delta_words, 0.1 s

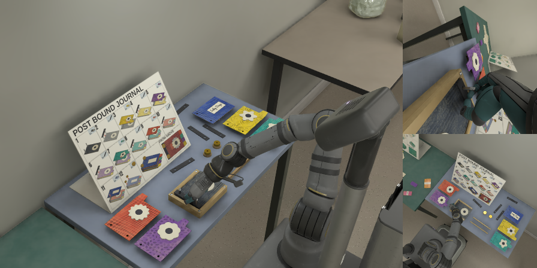R 5 1233 1142, -39 87 31, -64 -1 -77, 0, tips 14 28 90, 17 42 89, 6 38 53. Base. Camera 1264, 2 64 76, 100 -4 0

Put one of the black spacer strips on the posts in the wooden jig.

R left 2 down 1 near 2 tipaway 0 open 14t500492501i498517503m499499507
